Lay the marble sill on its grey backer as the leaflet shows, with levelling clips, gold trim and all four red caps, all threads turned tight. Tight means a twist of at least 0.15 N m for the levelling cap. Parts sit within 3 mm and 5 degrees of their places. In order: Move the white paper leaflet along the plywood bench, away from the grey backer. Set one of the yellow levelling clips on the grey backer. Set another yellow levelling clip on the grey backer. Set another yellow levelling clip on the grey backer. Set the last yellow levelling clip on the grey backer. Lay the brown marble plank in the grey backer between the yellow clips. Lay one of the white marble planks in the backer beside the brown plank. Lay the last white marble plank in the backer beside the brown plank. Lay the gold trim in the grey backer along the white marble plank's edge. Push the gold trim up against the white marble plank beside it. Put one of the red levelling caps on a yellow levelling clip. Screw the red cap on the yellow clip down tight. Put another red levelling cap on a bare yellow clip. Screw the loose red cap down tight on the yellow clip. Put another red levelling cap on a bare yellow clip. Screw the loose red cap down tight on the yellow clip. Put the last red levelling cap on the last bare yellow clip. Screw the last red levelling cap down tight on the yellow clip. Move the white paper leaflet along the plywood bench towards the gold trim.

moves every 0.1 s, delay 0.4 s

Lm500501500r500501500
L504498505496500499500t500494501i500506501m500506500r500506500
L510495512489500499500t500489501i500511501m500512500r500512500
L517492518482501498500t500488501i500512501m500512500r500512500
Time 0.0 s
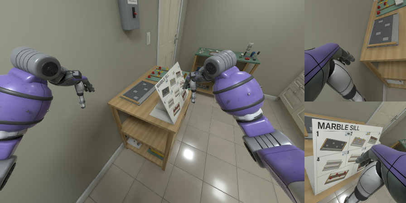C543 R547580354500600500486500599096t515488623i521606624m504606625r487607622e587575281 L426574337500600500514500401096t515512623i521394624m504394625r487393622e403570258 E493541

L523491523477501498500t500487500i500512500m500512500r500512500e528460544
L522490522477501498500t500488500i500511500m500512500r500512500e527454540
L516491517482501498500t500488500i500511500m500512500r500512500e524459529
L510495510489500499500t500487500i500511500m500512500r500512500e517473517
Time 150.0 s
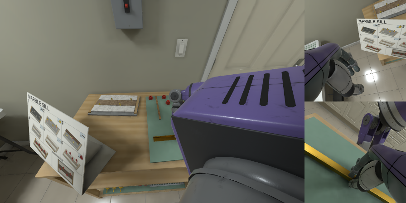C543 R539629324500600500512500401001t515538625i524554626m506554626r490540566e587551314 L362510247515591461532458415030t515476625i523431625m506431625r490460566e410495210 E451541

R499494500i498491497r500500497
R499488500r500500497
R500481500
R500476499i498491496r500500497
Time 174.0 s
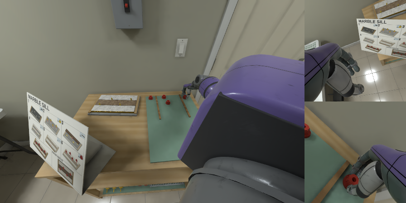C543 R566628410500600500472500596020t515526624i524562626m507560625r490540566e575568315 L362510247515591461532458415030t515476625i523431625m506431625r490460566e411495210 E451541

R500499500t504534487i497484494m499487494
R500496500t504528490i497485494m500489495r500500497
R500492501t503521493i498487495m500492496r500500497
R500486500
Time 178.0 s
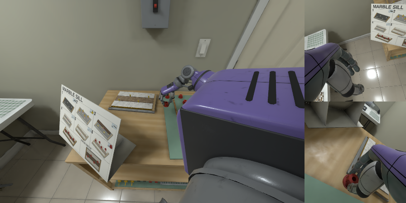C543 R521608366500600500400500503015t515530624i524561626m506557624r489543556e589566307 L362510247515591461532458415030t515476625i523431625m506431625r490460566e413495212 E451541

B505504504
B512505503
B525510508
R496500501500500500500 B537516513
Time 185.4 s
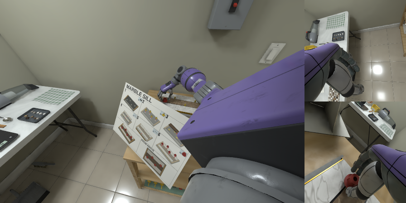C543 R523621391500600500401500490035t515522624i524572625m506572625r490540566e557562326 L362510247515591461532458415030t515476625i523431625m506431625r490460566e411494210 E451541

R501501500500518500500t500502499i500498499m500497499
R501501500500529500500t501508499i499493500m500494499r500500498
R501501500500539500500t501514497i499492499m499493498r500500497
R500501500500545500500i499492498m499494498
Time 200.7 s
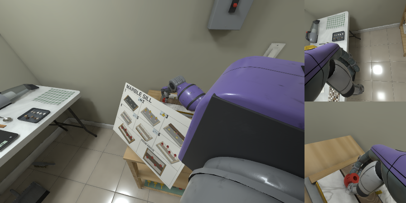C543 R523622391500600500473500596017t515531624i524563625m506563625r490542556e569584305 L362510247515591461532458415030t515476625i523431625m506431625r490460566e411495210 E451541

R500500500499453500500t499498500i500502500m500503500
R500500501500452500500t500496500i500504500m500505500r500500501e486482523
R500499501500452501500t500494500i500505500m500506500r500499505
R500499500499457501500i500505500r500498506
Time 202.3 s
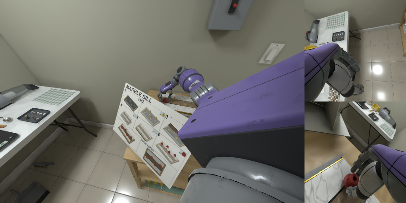C543 R523622391501600500401501490030t515524624i524570625m506570625r490540566e554564326 L361510247515591461532458415030t515476625i523431625m506431625r490460566e410495210 E451541

R500501500500522500500t500496501i500502500r500500501
R500501500500535500500t501502500i499499500m499500500
R500501500501545500500t501509498i499496499m500499499r500500497e535520469
R500501499501550501500t501514496i499492498m500495498e522526468
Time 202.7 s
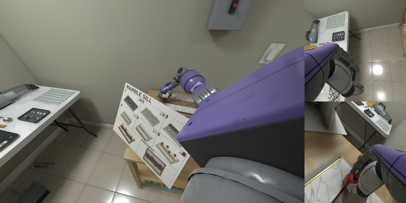C543 R523622391501600500400501499020t515530624i524565625m507565625r490540566e557566324 L361510247515591461532458415030t515476625i523431625m506431625r490460566e410495210 E451541

R500501499500551501500t501513496m500494498r500500497e508528472
R500501500500553501500i499491498m499493498r500500497
R499500501501550500500t502512497r500500497
R499500501501531500500m500495498r500500497
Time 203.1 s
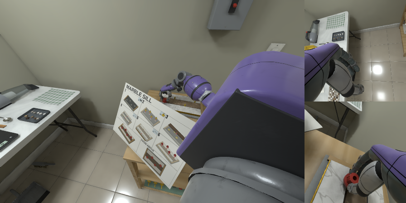C543 R523622391501600500414501552019t515530624i523565625m506564625r490540565e570573315 L362510247515591461532458415030t515476625i523431625m506431625r490460566e410495210 E451541

R499500501500511500500r500500497
Rt503511497i499494498m500497499
Rt503509497i499495498m500498499r500501497
Rt502507498i500497499m500499499r500500499
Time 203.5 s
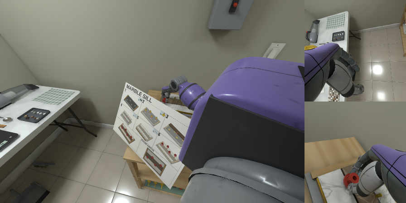C543 R523622391500600501469500595017t514531624i524563626m506562625r490540561e570583305 L362510247515591461532458415030t515476625i523431625m506431625r490460566e411494211 E451541

R500499500500498500500t500502500i500499500m500499500r500500501
R500497500500493500500t499500500i500501500m500501500
R500498500500480500500t499499500i500501500m500501500
R500499500500467500500t500498500i500502500m500502500
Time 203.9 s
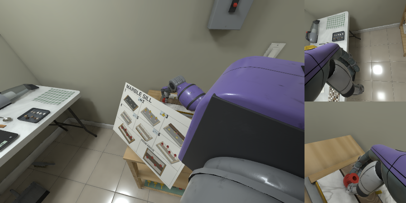C543 R523622391500600500473500596018t515530624i524563625m506562624r490541558e569584305 L362510247515591461532458415030t515476625i523431625m506431625r490460566e411494211 E451541

R500500500499459500500t500498500i500503500m500503500e506482513
R500500500499454500500t500494500i500507500m500506500r500500502
R500500500500451500500m500507500r500499504
R500499501500452501500t501496500r500499505
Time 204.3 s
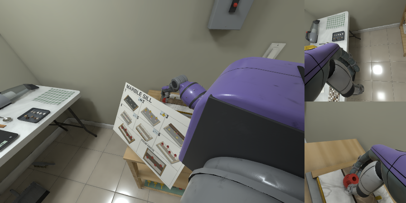C543 R523621391500600500454500589020t514528624i524565626m506563625r490541559e571582306 L362510247515591461532458415030t515476625i523431625m506431625r490460566e411494210 E451541

R500500500500457501500t501498500m500503501r500500504
R500500500500461500500r500500503
R500500500500470500500
R500499500500485500500r500500501
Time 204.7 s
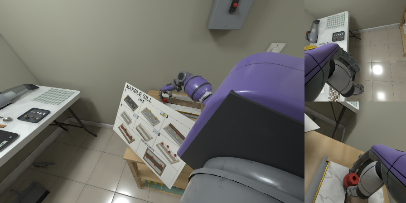C543 R523621391501600500408501540032t514523624i524571626m506570625r490540562e570574314 L362510247515591461532458415030t515476625i523431625m506431625r490460566e411494210 E451541

hold
hold
hold
R499501500501501500500t500505500i500494500m500494500
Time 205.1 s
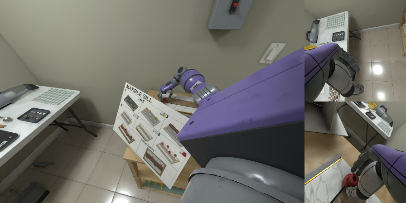C543 R523621391500600500400500491035t515522624i524572626m506572626r490540566e556565325 L362510247515591461532458415030t515476625i523431625m506431625r490460566e411494210 E451541

R499502500501502500500t500511500i500489500m500489500
R500502500500505500500t500503499i500498499m500498499
R500501501500507500500t501508498i499496498m500497498r500500498
R501501501500512500500t501508498i499497499m500496498r500500497
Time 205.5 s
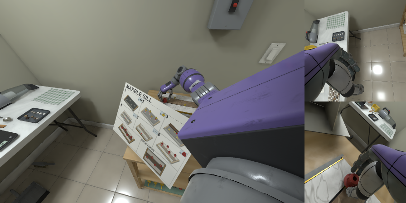C543 R523621391500600500401500490035t515522624i524572626m506572626r490540566e555564326 L362510247515591461532458415030t515476625i523431625m506431625r490460566e411494210 E451541

R500500500500518500500t501509498m500495499r500500497
R500501499500532500500t501508498i500495499m500496499r500500497
R500501500500545500500r500500497e534520468
R500501499500549500500t501508498r500500497e523523468
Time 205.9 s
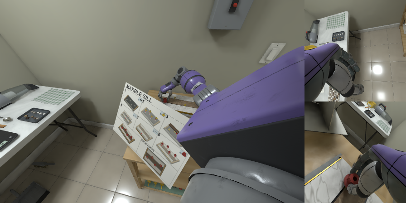C543 R523622391500600500400500498020t515530623i523565624m506565624r490540565e557566324 L362510247515591461532458415030t515476625i523431625m506431625r490460566e411494210 E451541

R499501500501551501500t502510498i498493499m500496499r500500497e510527471
R499501500501552501500t503511497i498493498r500501497
R500501500501552500500e487525483
R500500501500536500500t503513497i499492498m499495499r500501498
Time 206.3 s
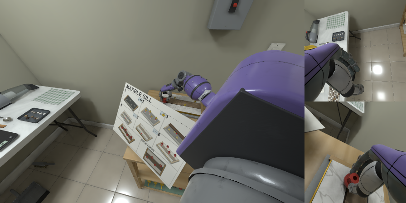C543 R523622391501600500413501549017t514531623i524564625m506563624r490540561e569573315 L362510247515591461532458415030t515476625i523431625m506431625r490460566e410495211 E451541

R499500501500514500500r500501498
hold
hold
R500499501499498500500t503511497i499495498m500497499r500501500
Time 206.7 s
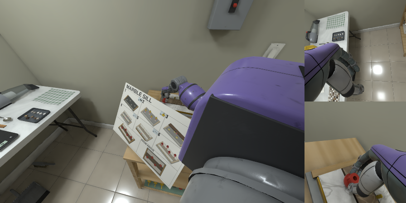C543 R523622391501600501461500592017t514531623i524564625m507563624r490541558e570584305 L362510247515591461532458415030t515476625i523431625m506431625r490460566e410495210 E451541

R500498501499494500500t501504499i499498499m500499499
R500498500500482500500t500499500i500501500m500501500r500499500
R500499500500469501500i500501500r500499500
R500499500499459501500t499498500i500501500m500502500
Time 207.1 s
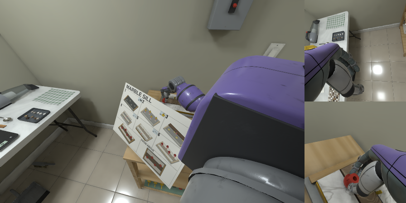C543 R522622391500600501473499596016t514531624i524563625m506562625r490542556e568585304 L362510247515591461532458415030t515476625i523431625m506431625r490460566e410495210 E451541

R500500500499454500500t499498500i500502500m500503500e500480520
R500500500500452500500t499495500i500505500m500506500r500500501
R500500500500451501500t500494500i500506500m500507500r500499505
R500498501500456501500r500499505
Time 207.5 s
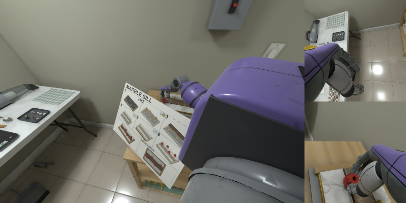C543 R523622391500600500442500582020t515529624i524565625m505563625r490542556e571581307 L362510247515591461532458415030t515476625i523431625m506431625r490460566e410495210 E451541

R500500500500462500500t501497500m501503500r500499506
R500500500501469500500r500500505
R500500499500483500500r500500504
R500499500500495500500r500500503
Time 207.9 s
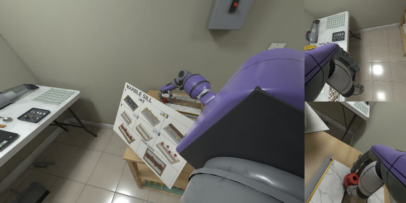C543 R523622391500600499403500525031t514524624i524570625m506570625r490541559e567572317 L362510247515591461532458415030t515476625i523431625m506431625r490460566e411494210 E451541

hold
R500500500
hold
hold
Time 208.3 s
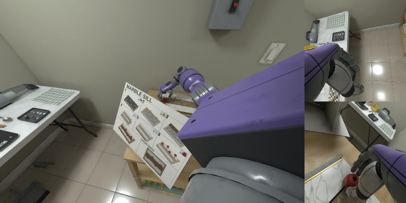C543 R523621391500600499401500489034t515522624i524571625m506572625r490540565e554564326 L362510247515591461532458415030t515476625i523431625m506431625r490460566e411494210 E451541

R500501501500501500500t500504500i500496500m500496500
R500502501500502500500t500510500i500490500m500490500
R500502500500504500500t500503500i500499500m500499500
R500501500500507500500t501507498i499497499m500497499r500500498
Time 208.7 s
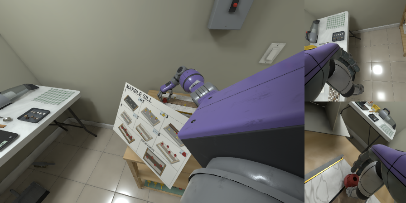C543 R523621391500600500401500489034t515522624i524571625m506572625r490540566e554564326 L362510247515591461532458415030t515476625i523431625m506431625r490460566e411494210 E451541

R500500500500512499500t500502500i500496500m500497500r499500500
R500500500500518499500t500503500i500496500r500500501
R500501500501531500500t500497501i500501501m500496501r500500501
R501502500501543500500t501502500i499499500m500500499
